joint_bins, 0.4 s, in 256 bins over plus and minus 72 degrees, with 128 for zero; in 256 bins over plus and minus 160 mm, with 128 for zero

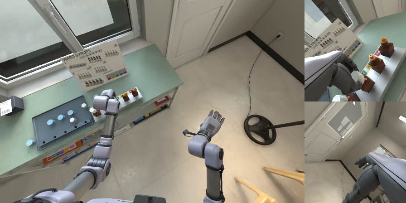R joints -26 7 135 139 58 -140, 390 -304 244, 37 -38 -85, 75 -42 51, 96, tips 15 -12 123, 26 105 124, 5 106 125, -16 106 122, -40 102 103. L joints 4 3 92 -7 -61 16, 510 318 131, -1 1 -100, -97 -25 0, 26, tips 15 -26 124, 22 -67 126, 5 -67 126, -12 -41 57, -27 -38 52. Torso joints 609. Base. Camera 216 6 916, 36 4 -93, 10 -99 0

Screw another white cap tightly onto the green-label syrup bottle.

128 128 128 128 128 128 255 128 128 128 128 128 128 128 128 128 128 128 128 128 128 128 136 149 124 200 114 42 31 128 128 128 128 128 128 128 128 128 128 127 127 128 127 127 128 128 128 128
